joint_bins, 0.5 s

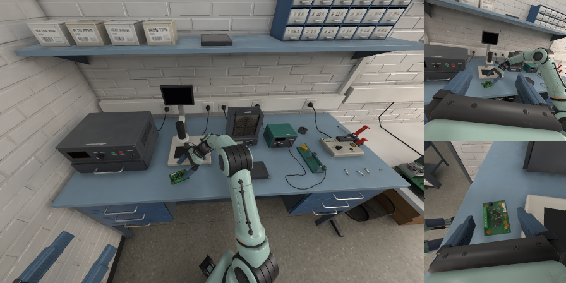R joints 11 26 -23 86 50 72 55, 425 -283 53, 30 71 -64, 92 -38 0, 94. L joints -43 -39 -21 133 55 32 88, 235 68 354, 49 -87 -7, -87 -49 -1, 94. Torso joints 278. Camera 10 -61 703, 47 -53 -70, -75 -66 0

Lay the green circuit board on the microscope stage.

130 134 130 136 134 118 118 255 128 128 128 128 128 128 128 255 128
